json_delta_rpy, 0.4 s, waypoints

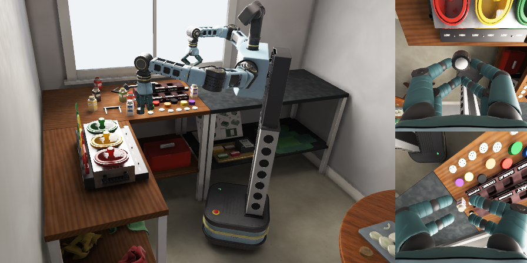R 415 -283 280, 0 0 -100, 100 -1 0, 24, tips 19 -20 109, 19 20 109, -19 20 109, -19 -20 109. L 502 476 321, 0 1 -100, 50 -87 -1, 27, tips 19 22 130, 19 -21 131, -19 -5 126, -19 5 126. Base. Camera 85 1831 1013, 11 -86 -49, -99 -16 6

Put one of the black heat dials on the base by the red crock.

{"right": {"position": {"x": 3.4, "y": 2.0, "z": -0.9}, "rotation": {"roll": -0.1, "pitch": 0.1, "yaw": 0.0}, "thumb": {"thumb_x": 0.0, "thumb_y": -0.5, "thumb_z": -0.1}, "index": {"index_x": 0.0, "index_y": 0.6, "index_z": -0.1}, "middle": {"middle_x": 0.0, "middle_y": 0.8, "middle_z": -0.1}, "ring": {"ring_x": 0.0, "ring_y": 0.1, "ring_z": -0.1}}, "left": {"position": {"x": 3.7, "y": 2.1, "z": -2.6}, "rotation": {"roll": -0.1, "pitch": 0.2, "yaw": 0.0}, "grip": 0.11, "thumb": {"thumb_x": 0.0, "thumb_y": -21.0, "thumb_z": -8.0}, "index": {"index_x": 0.0, "index_y": 35.0, "index_z": -19.0}, "middle": {"middle_x": 0.0, "middle_y": 16.0, "middle_z": -10.0}, "ring": {"ring_x": 0.0, "ring_y": -16.0, "ring_z": -10.0}}, "base": {"forward": -10.1, "left": -8.1, "turn_left": 0.6}}
